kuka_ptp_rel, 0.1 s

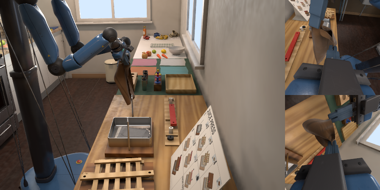R joints -7 9 116 30 -100 -143, 515 -52 306, 29 53 -80, 23 77 60, 3. L joints -1 8 94 63 -101 -86, 467 15 260, -9 -87 -48, -99 14 -7, 2. Torso joints 842. Base. Camera 652 -1465 709, -3 92 -40, 100 2 -3

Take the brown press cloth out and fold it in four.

R: PTP_REL {A1 -0.78, A2 -0.70, A3 1.60, A4 -1.80, A5 0.44, A6 3.91}
R: GRIP(6.1)
L: PTP_REL {A1 0.01, A2 -1.01, A3 3.20, A4 -2.06, A5 0.60, A6 0.95}
L: GRIP(0.0)
